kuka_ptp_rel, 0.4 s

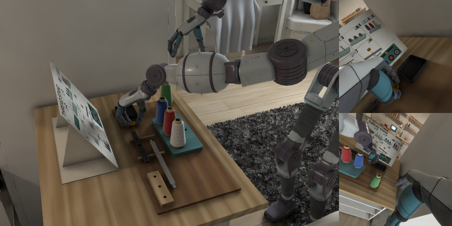R joints 38 109 -50 140 35 -50 92, 436 -483 204, 1 0 -100, 92 -39 1, 119, tips 21 -14 152, 33 129 154, 9 130 155. L joints 84 -15 -88 40 51 -45 30, 803 -371 29, 0 1 -100, -81 58 0, 17, tips 22 -39 153, 33 -77 154, 8 -76 154. Torso joints 520. Camera 1340 646 807, -49 -68 -54, -81 58 0

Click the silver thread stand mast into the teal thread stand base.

R: PTP_REL {A1 -0.95, A2 -5.60, A3 5.32, A4 -0.93, A5 2.80, A6 -5.76, A7 -3.49}
R: GRIP(100.3)
R: SET_thumb({thumb_x 0.2, thumb_y 10.9, thumb_z 1.4})
R: SET_index({index_x 0.3, index_y -15.2, index_z 1.2})
R: SET_middle({middle_x -0.1, middle_y -12.4, middle_z -0.1})
L: PTP_REL {A1 2.70, A2 3.03, A3 -0.08, A4 6.68, A5 0.63, A6 -3.49, A7 3.32}
L: GRIP(2.0)
L: SET_thumb({thumb_x 0.1, thumb_y -1.3, thumb_z -0.7})
L: SET_index({index_x -0.1, index_y 1.0, index_z 0.2})
